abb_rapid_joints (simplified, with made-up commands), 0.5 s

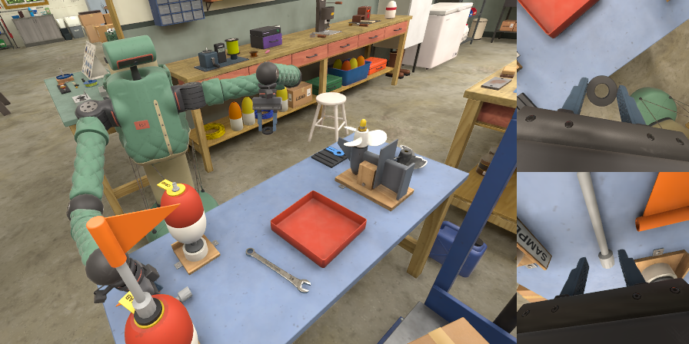R joints 70 9 -34 50 -123 107 102, 1035 -93 75, -8 31 -95, -97 -24 0, 48. L joints 98 82 -75 123 -80 87 10, 620 434 268, 29 -20 -94, -55 -84 1, 46. Torso joints 453. Base. Camera 1565 40 776, -77 27 -57, 39 92 -9
T_ROB_R: MoveAbsJ [70.3,8.8,-33.9,49.7,-122.8,107.2,102.4], v10, fine, tool0;
T_ROB_R: g_MoveTo 47.8;
T_ROB_L: MoveAbsJ [97.9,81.6,-75.4,122.9,-79.9,87.3,10.0], v10, fine, tool0;
T_ROB_L: g_MoveTo 46.4;
Set_torso [452.8];
Set_base [0.0,0.0,0.0];

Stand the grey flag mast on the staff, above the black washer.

T_ROB_R: MoveAbsJ [70.2,8.8,-33.9,49.8,-122.8,107.3,102.5], v10, fine, tool0;
T_ROB_L: MoveAbsJ [97.0,70.5,-72.2,120.2,-74.5,83.4,0.0], v300, fine, tool0;
T_ROB_L: g_MoveTo 41.6;
Set_base [0.0,-0.1,0.0];
